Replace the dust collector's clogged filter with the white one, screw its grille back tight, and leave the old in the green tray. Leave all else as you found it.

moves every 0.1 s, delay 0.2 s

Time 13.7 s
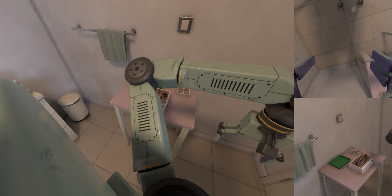C542 R576592290500600500420500560120e495547329

hold
B504501500
B514505500
B527510500
B540515500
B549518500
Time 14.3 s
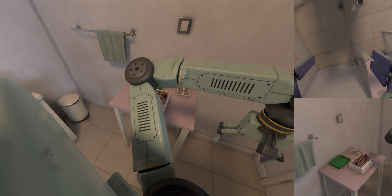C542 R576592290500600500420500561120e496547329

B554520500
B556521500
B554520500
B549518500
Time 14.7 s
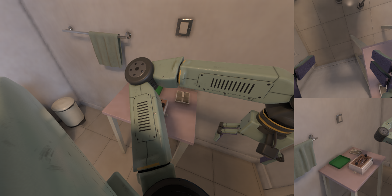C542 R576592290500600500420500561120e495547329

B540514500
B528510499
B514505500
hold
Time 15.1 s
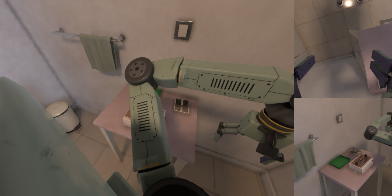C543 R576592290500600499420500561120e495547327

hold
hold
hold
hold
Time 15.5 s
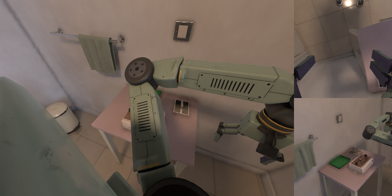C542 R576592290500600500420500561120e496547329

R490500509500500500460
R478500518500501500460
R468501527500501500460e458515495
R461502533500501500460e446506484
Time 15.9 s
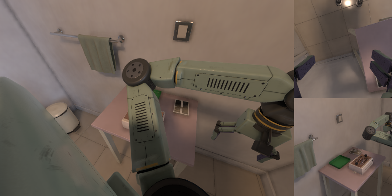C542 R573592293500600500421500561118e493548329

R458502536500502500460e442505478
R457501536500502501460e447502474
R458502536500502501460e451496469
R457502537501502501460e455498468
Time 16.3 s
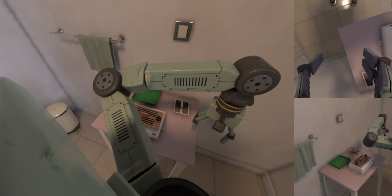C542 R556592307501600499422501563086e471552323

R458502537501502501467e462499469
R457503537500502501500e467500470
R457504537501502501500e472507475
R458504536501502500500e478514481
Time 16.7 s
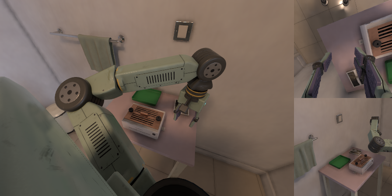C542 R534594325500600499424501566045e448553306

R461505534501502500500e482505480
R467506529e487495481
R476507521501501501500e492497488
R484507515
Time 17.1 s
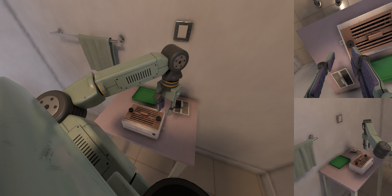C542 R519596337501600500426501568040e441556298

R492505508
hold
hold
hold
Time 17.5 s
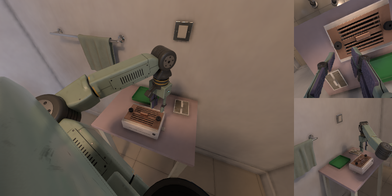C542 R512598343500600500427500568040e438556295

hold
R502509495500503500500
R504519491500506500500
R504524490500507500500
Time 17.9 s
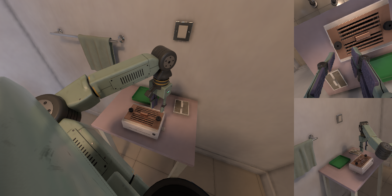C542 R513599342500600500428500569040e438557295

R503523491500507500500
R502521494
R500518498
R500515500
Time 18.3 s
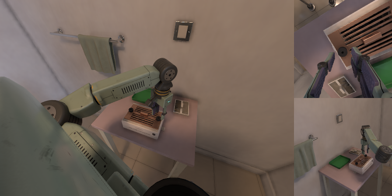C542 R514608338500600500434500576040e437562295

R500510500
R500505500
hold
hold
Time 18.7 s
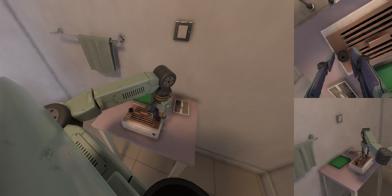C542 R514614338500600500434500576040e436565295

R500500500500500500478
hold
hold
hold
hold
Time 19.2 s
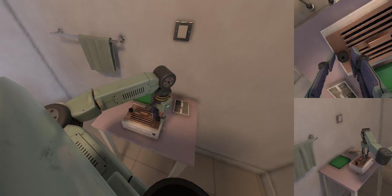C542 R514614338500600500434500575034e436565295

hold
hold
hold
R500500500500499500500
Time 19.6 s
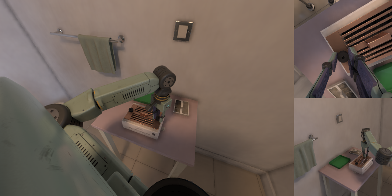C542 R514614338500600500434500576025e436566295

R500500500500491500500
R500500500500480500500
R500500500500463500500
R500500500500449500500e501481495
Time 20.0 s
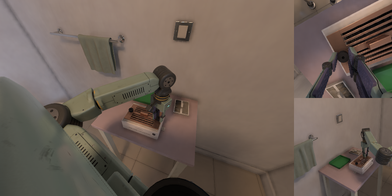C542 R514614338500600500428500569025e436565295

R500500500500443500500
R500500500500441500500
R499500500500441500500
R499500500500441500500
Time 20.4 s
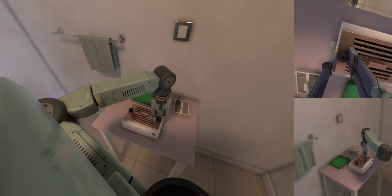C542 R514614338500600500400500500025e436558293

R499500500500440499500
R499500500500440499500e501493496
R500500500500441500500e500497498
R500500500501441500500e499503500
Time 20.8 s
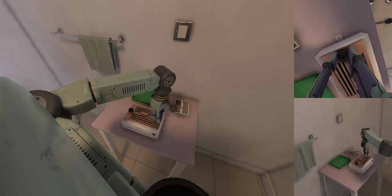C542 R514614339500600500437500422025e437550291

R500500499501440500500
R500500500500441500500e499501500
R500500500500440500500e500500500
R500500500500441500500e499503501
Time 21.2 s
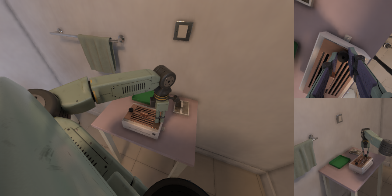C542 R514614339500600500533500406025e438549290

R500500500500442500500e500499500
R500500500501442500500e500503501
R500500500500441500500e500500500
R500500500500441500500e501499500
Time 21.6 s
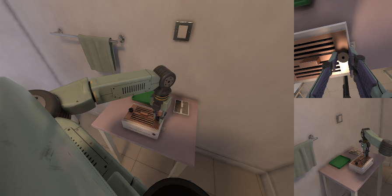C542 R514614339500600500594500467025e437550290

R500500500500441500500e501499500
R500500500500441500500e500502501
R500500500500440500500e500500501
R500500500500441500500e500502501
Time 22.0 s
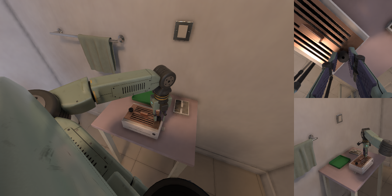C542 R514614338500600500590500543025e438549290

R500500500500440500500e500500500
R500500500500443500500
R500500500500457500500e504487497
R500500500500471500500
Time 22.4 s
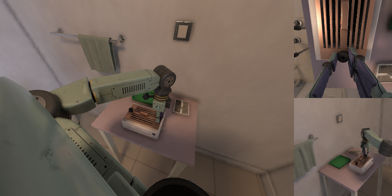C542 R514614338500600500514500599025e438548290

R500500500500485500500
hold
hold
R500500501500508500510
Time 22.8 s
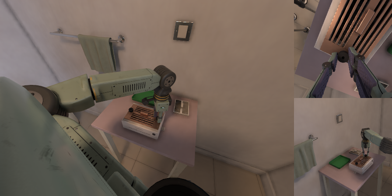C542 R514614338500600500486500599025e439545289

R500500501500520500508
R500500500500537500500
R500500499500551501500
R500500500500557501500e495523507
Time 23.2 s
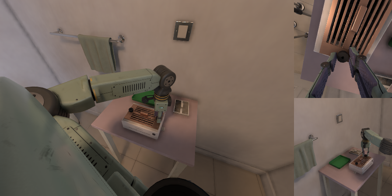C542 R514614339500600500508500600033e438547290

R500500501500559500500
R500500500500559500500
R500500500500559500500
R500501500500558500500
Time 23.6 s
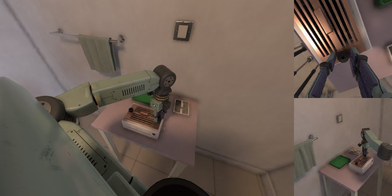C542 R514614338500600500587500549033e436558293

R500500500500559500500
R500500500500559501500
R500500500500559501500e500508503
R500500500500560500500e500501500
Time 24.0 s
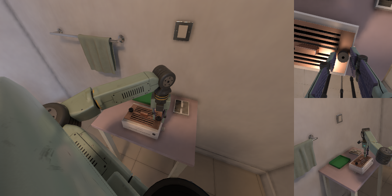C542 R514614338500600500597500475033e436564294

R500500500500559500500
R500500500500558500500e501498500
R501500500500560500500e500496499
R500500500500559500500
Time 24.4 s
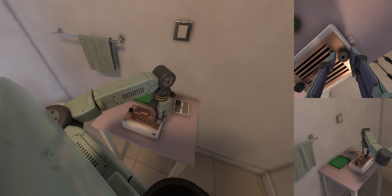C542 R514614338500600500530500405033e436566295

R500500500500560500500e500500500
R500500501500559500500e500496499
R500500500500560501500e501498501
R500500500500559501500e500497500
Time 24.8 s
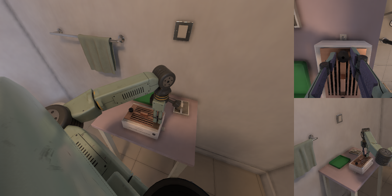C542 R514614338501600500454500411033e436567295

R500500500500559500500
R500500499500558500500e500502500
R500500500500558500500e500494498
R500500500500559500500
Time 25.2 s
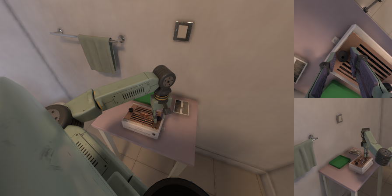C542 R514614338500600500402500480033e436567295

R500500500500556500500
R500500500500544501500
R500500500500529501500
R500500500500514500500
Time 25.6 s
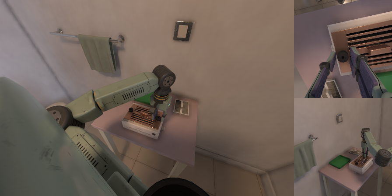C542 R514614338500600500424500565033e436569296

R500500500500504500500
hold
hold
hold
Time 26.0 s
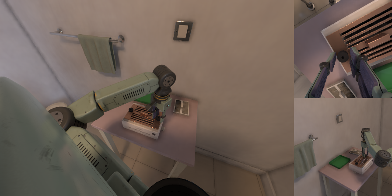C542 R514614338500600500433500574033e436570296

R500500500500491500490
R500500500500480500500
R499500500500463500500
R500500500500449500500
R500500500500443500500e499481494
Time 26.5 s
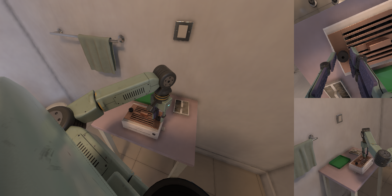C542 R514614338500600500423500564029e436569296

R500500500500442500500
R499500500500441500497
R499500500500441500500
R500500500500442500500
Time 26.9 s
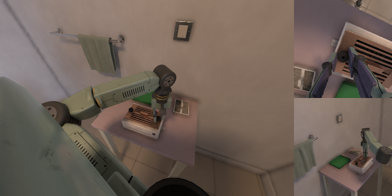C542 R514614338500600500401500487026e436562294

R500500500500440500500
R500500500500440500500
R499500500501441500500
R500500500501441500500e501492497
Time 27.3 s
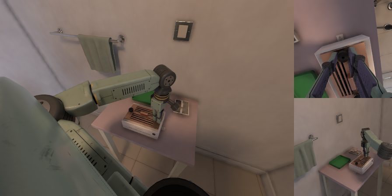C542 R514613338500600500448500415026e437554292

R500500500500442500500e500499500
R500500500500441500500e499503501
R500500500500440500500e499502500
R500500500500441500500e499503501
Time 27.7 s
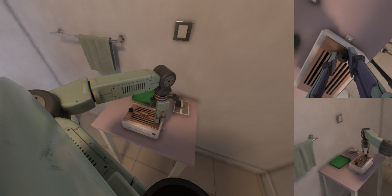C542 R514614338500600500533500406026e438549290

R500500500500441500500
R500500500500442500500e500500500
R500500500501440500500e500500500
R500500500500441500500e499503501
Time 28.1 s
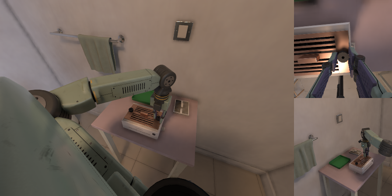C542 R514614338500600500594500466026e438548290

R500500500500442500500e500499500
R500500500500441500500e499504501
R500500500500441500500e500499500
R500500500500441500500e499501500
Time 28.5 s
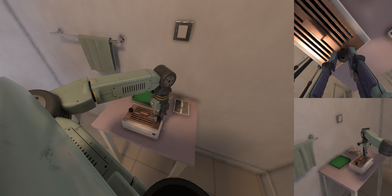C542 R514614338500600500585500553026e438549290

R500500500501443500500e500500500
R500500500500457500500
R500500500500471500500
R500500500500486500500
